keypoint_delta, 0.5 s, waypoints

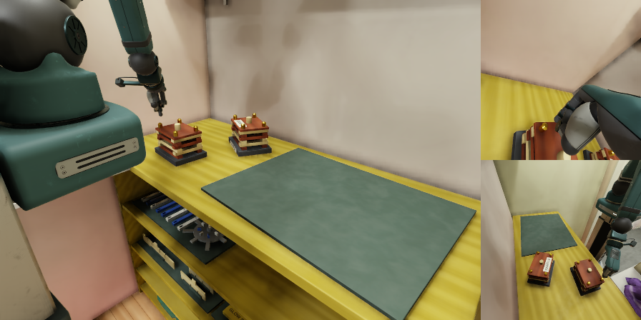R -287 270 978, 0 99 14, 0 -14 99, 0, tips 21 44 81, 16 56 127, 6 43 75. Base. Camera 424, 0 42 91, 100 1 0

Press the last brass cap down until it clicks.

R577474482502500500507500500t502501500i502490497m499500501 B500500500
